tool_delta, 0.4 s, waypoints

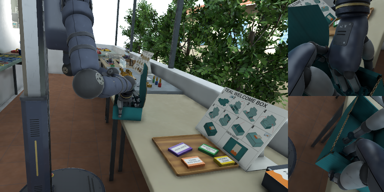R -86 404 964, -3 100 -6, -11 5 99, 8, tips 16 41 123, 21 64 125, 4 64 125, -12 66 121, -27 63 109. L -53 359 1003, 15 92 -35, -84 31 46, 96, tips 15 13 123, 22 -106 124, 5 -108 125, -13 -107 121, -28 -104 102. Base. Camera 1234, 3 28 96, 99 -11 0

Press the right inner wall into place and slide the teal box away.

R498500499500500500492t503526487i499487496m500493497r500497500l500500500 L503501485495500499500t500500500i500503501m496508502r500501500l500500500 B500500500
